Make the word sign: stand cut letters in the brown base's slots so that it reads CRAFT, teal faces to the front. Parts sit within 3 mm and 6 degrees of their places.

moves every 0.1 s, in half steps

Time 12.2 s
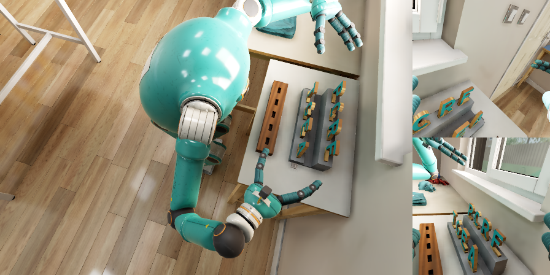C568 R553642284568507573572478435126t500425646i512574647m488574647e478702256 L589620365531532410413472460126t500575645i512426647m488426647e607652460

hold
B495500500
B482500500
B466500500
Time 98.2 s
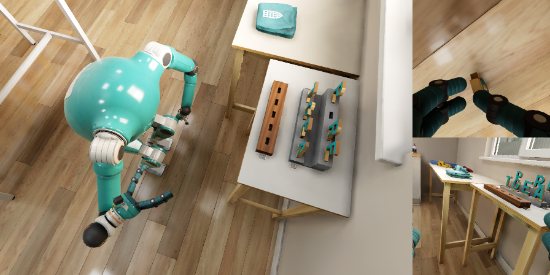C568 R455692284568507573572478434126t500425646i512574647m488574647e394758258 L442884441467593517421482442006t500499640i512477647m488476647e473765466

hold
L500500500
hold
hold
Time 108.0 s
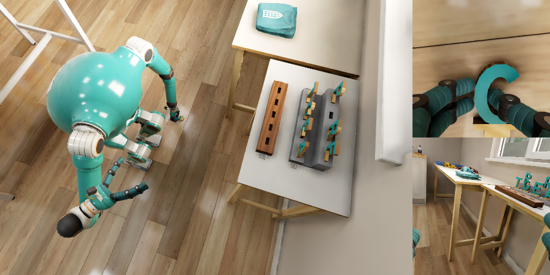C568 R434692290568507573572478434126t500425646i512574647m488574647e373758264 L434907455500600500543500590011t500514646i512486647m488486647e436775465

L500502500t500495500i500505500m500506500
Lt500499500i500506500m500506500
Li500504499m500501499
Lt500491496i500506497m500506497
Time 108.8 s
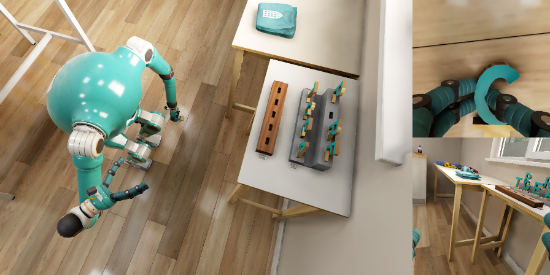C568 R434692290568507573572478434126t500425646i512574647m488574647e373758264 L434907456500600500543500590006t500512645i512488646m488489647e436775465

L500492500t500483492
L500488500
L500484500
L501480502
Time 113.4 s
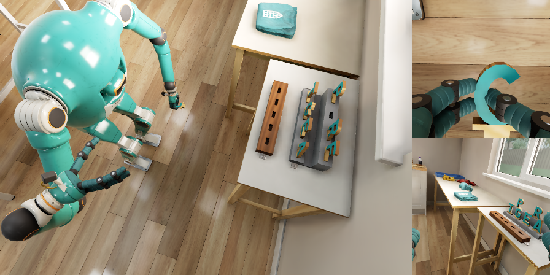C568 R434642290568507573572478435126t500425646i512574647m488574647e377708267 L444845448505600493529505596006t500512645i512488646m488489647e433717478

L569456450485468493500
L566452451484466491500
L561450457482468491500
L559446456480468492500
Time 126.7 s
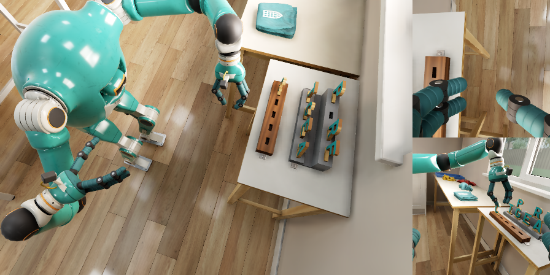C568 R434642291568507573572478435126t500425646i512574647m488574647e377708267 L518660344510593466406521529030t500524645i512477647m488477647e493632431

B507502500
B516504500
B527506500
B537508500
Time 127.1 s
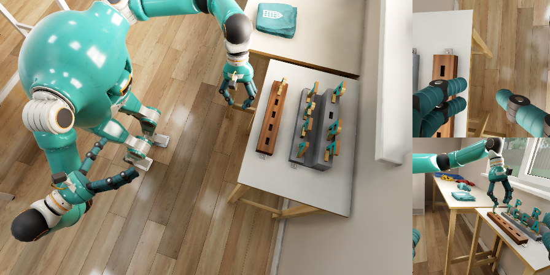C568 R442642290568507573572477435126t500425646i512574647m488574647e384708267 L526659343511593466406521529030t500524645i512477647m488477647e500632430

B545510500
B552512500
B558513500
B562514500
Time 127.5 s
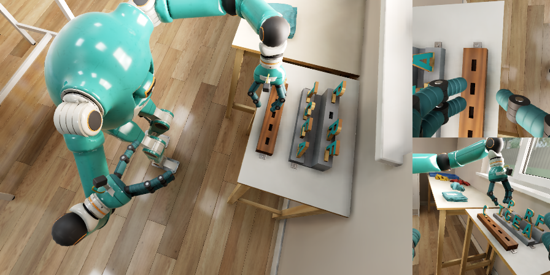C568 R466642288568507573572477435126t500425646i512574647m488574647e406708265 L550659341510593466406521529030t500524645i512477647m488477647e522632428

B564514500
B564514500
B563514500
B561514500
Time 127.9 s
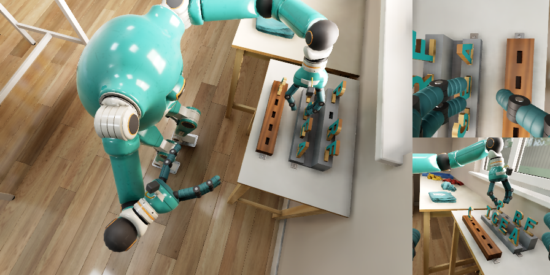C568 R495642285568507573572478435126t500425646i512574647m488574647e435708262 L579660339510593466406521529030t500524645i512477647m488477647e551632426

B558513500
B552512500
B545510500
B536508500
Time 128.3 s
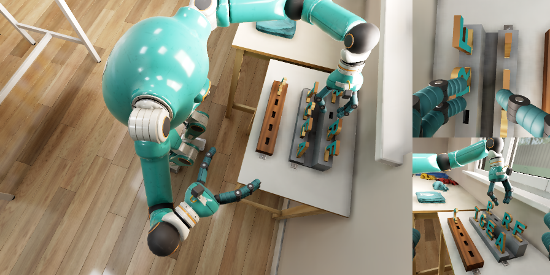C568 R518642284568507573572478435126t500425646i512574647m488574647e459708261 L602660337510593466406520529030t500524645i512477647m488477647e575632424

B527506500
B517504500
B507502500
hold
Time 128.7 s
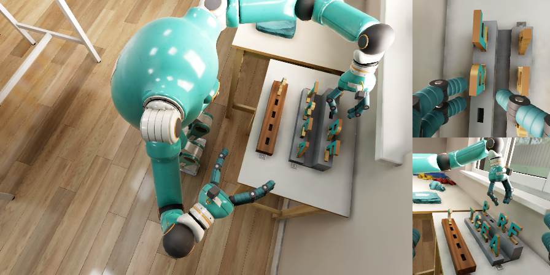C568 R525642283568507573572478435126t500425646i512574647m488574647e468708260 L609660337510593466406521529030t500524645i512477647m488477647e584632423

hold
hold
hold
hold
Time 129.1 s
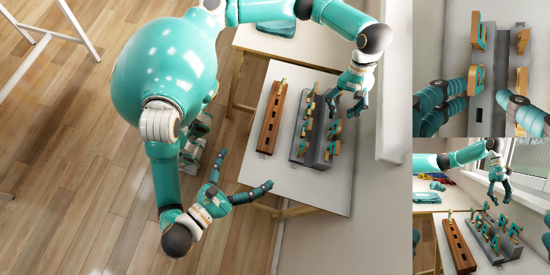C568 R524642283568507573572478435126t500425646i512574647m488574647e467708260 L608660337510593466406521529030t500524645i512477647m488477647e583632423

hold
L514512493t500501500i500498500m500499500
L531530487
L533554484503500501500i500499500
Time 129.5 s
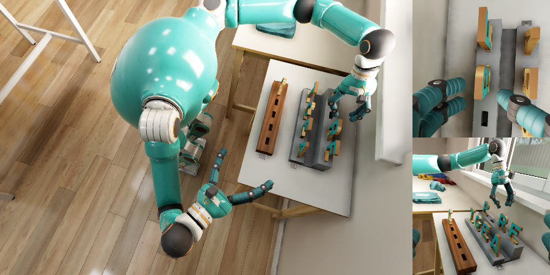C568 R524642283568507573572478435126t500425646i512574647m488574647e467708260 L612664335510593466406520529032t500525645i512476647m488476647e583634421

L521566488
L511556496
L504538499500500500500
L500520500
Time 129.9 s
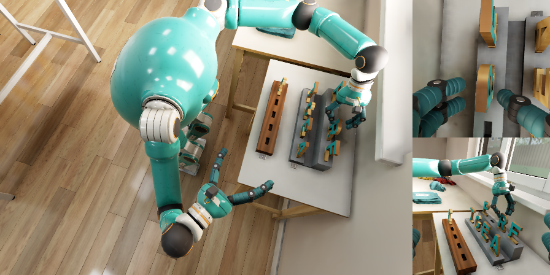C568 R524642283568507573572478435126t500425646i512574647m488574647e467708260 L614675334510594467406520529033t500525645i512475647m488476647e584640420

L500512500
L500506500
hold
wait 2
L500498500t500495500i500505500m500505500
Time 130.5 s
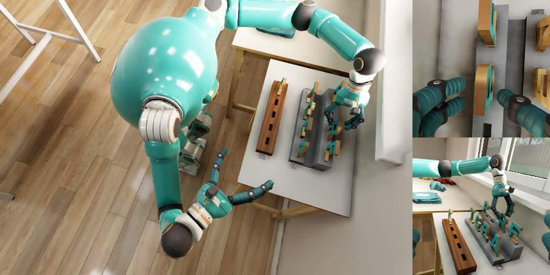C568 R524642283568507573572478435126t500425646i512574647m488574647e467708260 L614676334510594467406520529033t500525645i512475647m488476647e584641420

hold
L499498498t500495500i500505500m500505500
Lt500495500i500505500m500505500
Lt500495500i500505500m500505500
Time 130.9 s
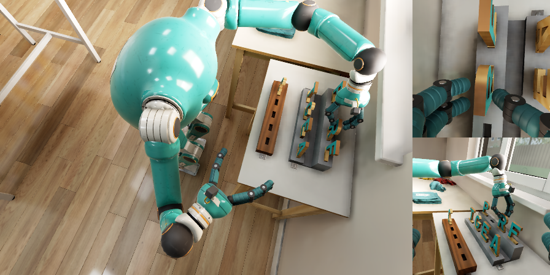C568 R524642283568507573572478435126t500425646i512574647m488574647e467708260 L614676334510594467406520529021t500519645i512481647m488482647e584641420

Lt500495500i500505500m500505500
Lt500495500i500505500m500505500
Lt500495500i500505500m500505500
Lt500495500i500505500m500505500
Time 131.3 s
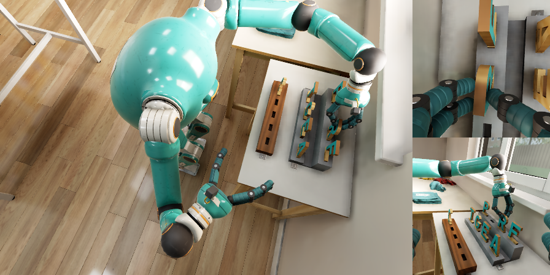C568 R524642283568507573572478435126t500425646i512574647m488574647e467708260 L614675334510594467406520529010t500514646i512486647m488487647e584641420

Lt500497499i500503499m500502499
Lt500491496i500507497m500507497
L500498500t500485492i500512494m500511494
L500484500t500483491i500513494m500513494
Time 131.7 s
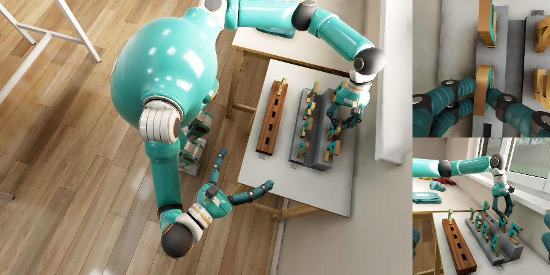C568 R524642283568507573572478435126t500425646i512574647m488574647e467708260 L614675334510594467406520529007t500512645i512488647m488488646e584641420

L500470500t500483492i500513495
L500472500i500513495m500513495
L502480499
L502488499
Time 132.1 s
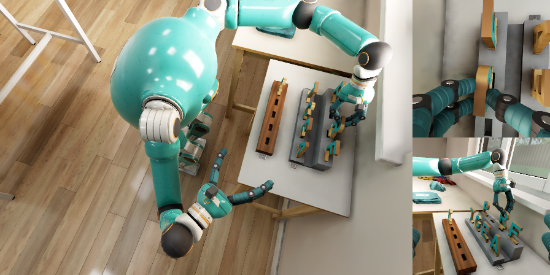C568 R524642283568507573572478435126t500425646i512574647m488574647e467708260 L614670334510594467406520529007t500512645i512488646m488488646e584638419

hold
hold
L492484507
L481466517
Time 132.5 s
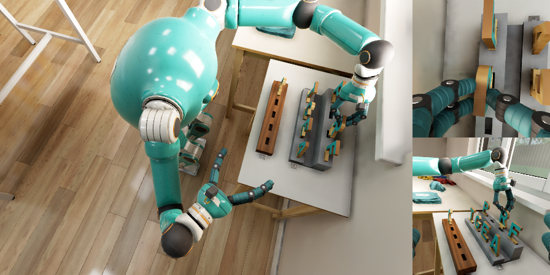C568 R524642283568507573572478435126t500425646i512574647m488574647e467708260 L614668334510594467406520529007t500512645i512488646m488488646e584637419

L463454534501500502500e500476536
L448452550e500474553
L437460563501498502500e498482571
L432476566e496492573
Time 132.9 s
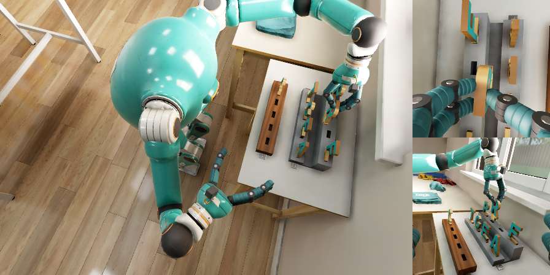C568 R524642283568507573572478435126t500425646i512574647m488574647e467708260 L603659344509594467406519528007t500512645i512488646m488488646e583632431

L430494567e494502574
L429510570499500504500e491510577
L430524567e488514574
L433536564501498504500e485512571
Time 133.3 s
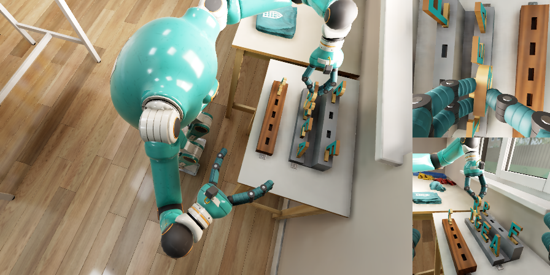C568 R524642283568507573572478435126t500425646i512574647m488574647e467708260 L590659357509594467406519528007t500512645i512488646m488488646e582634447

L437552561
L443560554501500504500
L454558544
L467552533
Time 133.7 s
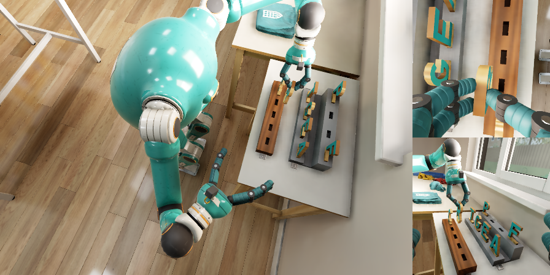C568 R524642283568507573572478435126t500425646i512574647m488574647e467708260 L575672371508594468405517527007t500512645i512488646m488488646e578638461

L479540520
L489528510
L496518506
L499510503
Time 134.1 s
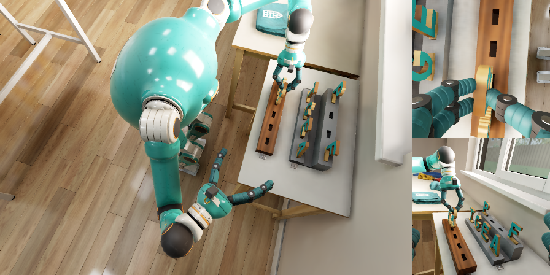C568 R524642283568507573572478435126t500425646i512574647m488574647e467708260 L572679374507594468405516527007t500512645i512488646m488488646e576641465

hold
hold
L500500500
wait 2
L498502501
L496504501
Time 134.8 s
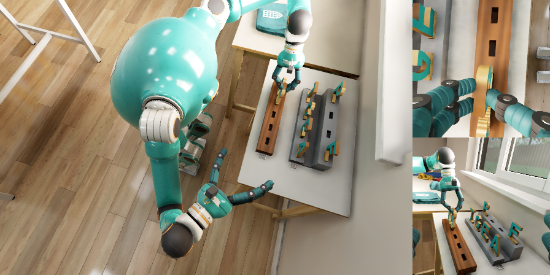C568 R524642283568507573572478435126t500425646i512574647m488574647e467708260 L572680374507594468405516527007t500512645i512488646m488488646e576641465

L498508501
L498510501
L498510501
L500510500
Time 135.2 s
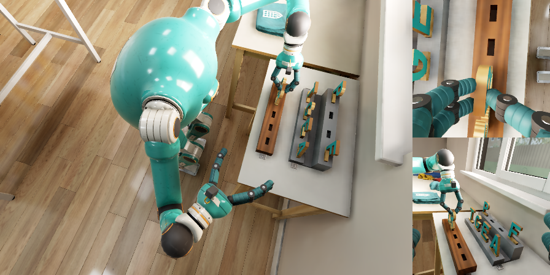C568 R524642283568507573572478435126t500425646i512574647m488574647e467708260 L572682375507594468405516527007t500512645i512488646m488488646e576642466

L500510500
L500510500
L500510500
L500510500
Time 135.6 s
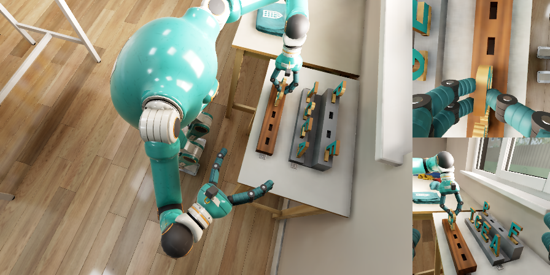C568 R524642283568507573572478435126t500425646i512574647m488574647e467708260 L572684375507594468405516527007t500512645i512488646m488488646e576643466

L500510500
L500510500
hold
hold
hold
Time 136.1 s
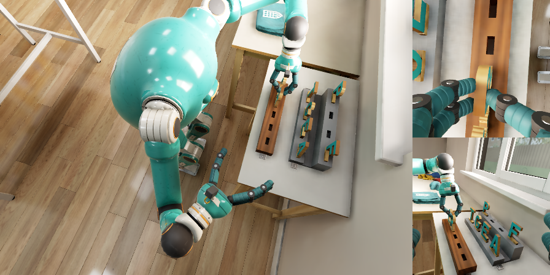C568 R524642283568507573572478435126t500425646i512574647m488574647e467708260 L572685374507594468405516527007t500512645i512488646m488488646e576644466

L500502500t500492497i500507498m500506498
Lt500499500i500501500m500501500
Lt500501500i500499500m500499500
L500504500t500503500i500497500m500497500
Lt500504499i500496499m500496499
L500498500t500508500i500492500m500492500
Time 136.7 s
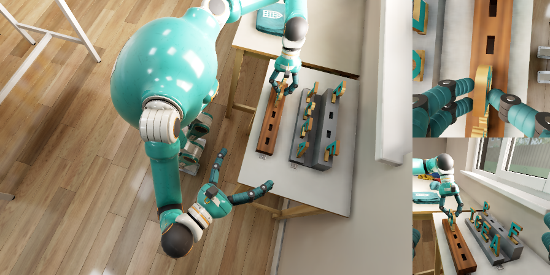C568 R524642283568507573572478435126t500425646i512574647m488574647e467708260 L572686375507594468405516527015t500516645i512484646m488485646e576644466

L501478497t500510500i500491500m500490500
L504458488
L510446462
L517444439
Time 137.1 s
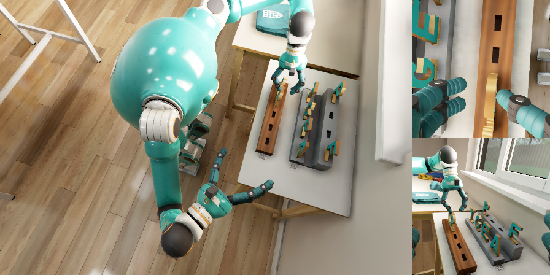C568 R524642283568507573572478435126t500425646i512574647m488574647e467708260 L573677369507594468405516527032t500525645i512476647m488476646e578641461

L522454418
L524468407e526484400
L525484402500502500500e518484402
L527494401e512492402
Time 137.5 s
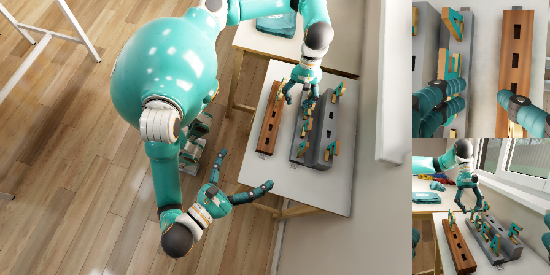C568 R524642283568507573572478435126t500425646i512574647m488574647e467708260 L579671349506595468405515528032t500525645i512476647m488475646e583638440

L528504399499500498500
L528512399
L527524401499500498500
L525536408499502498500
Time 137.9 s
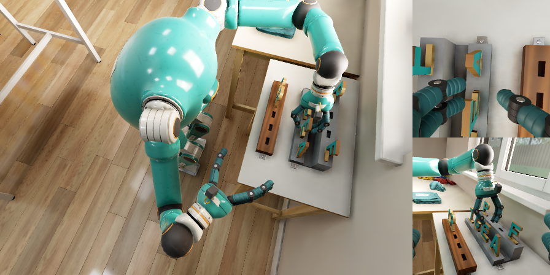C568 R524642283568507573572478435126t500425646i512574647m488574647e467708260 L585674327506595469405516529032t500525645i512476647m488475646e584639419

L519550428
L514566450
L508574474
L502574493e501534502
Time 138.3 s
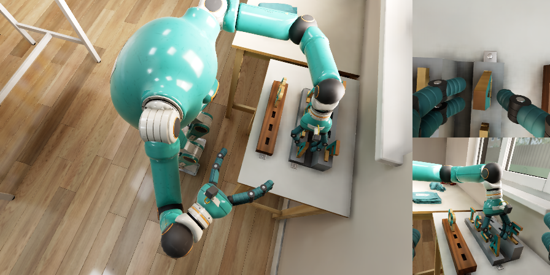C568 R524642283568507573572478435126t500425646i512574647m488574647e467708260 L587688317506595468406516529033t500525645i512476647m488475646e582646409

L500556500
L501538502
L500520500
L500510500
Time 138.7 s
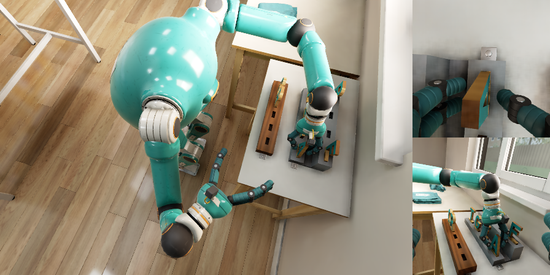C568 R524642283568507573572478435126t500425646i512574647m488574647e467708260 L587696317507595468406516529033t500525645i512476647m488475646e582650410

L500504500
hold
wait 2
Lt500496500i500505500m500504500
L501500502
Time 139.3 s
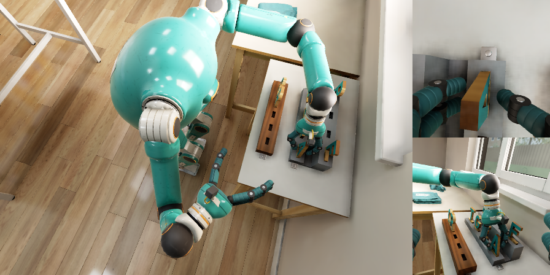C568 R524642283568507573572478435126t500425646i512574647m488574647e467708260 L587696317507594468406516529031t500524645i512477647m488476646e582650410

Lt500496500i500505500m500504500
Lt500496500i500505500m500504500
Lt500496500i500505500m500504500
Lt500496500i500505500m500504500
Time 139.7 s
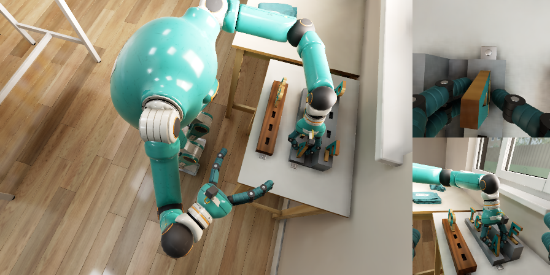C568 R524642283568507573572478435126t500425646i512574647m488574647e467708260 L587696318507594468406516529020t500519645i512483647m488481646e582650410

Lt500496500i500505500m500504500
Lt500496500i500505500m500504500
Lt500496500i500505500m500504500
Lt500496500i500506500m500504500
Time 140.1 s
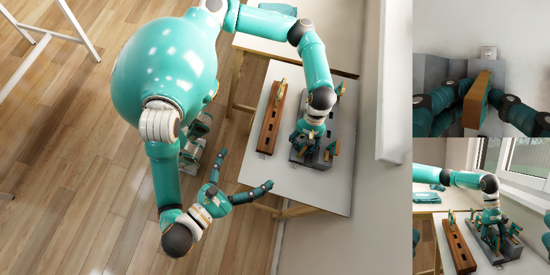C568 R524642283568507573572478435126t500425646i512574647m488574647e467708260 L587696318507594468406516529011t500515645i512488647m488486646e582650410

Lt500501500i500500499m500504500
L500498500i500500499m500505500
L500484500t500495498i500506498m500502499
L498466501t500487495i500511496m500505497
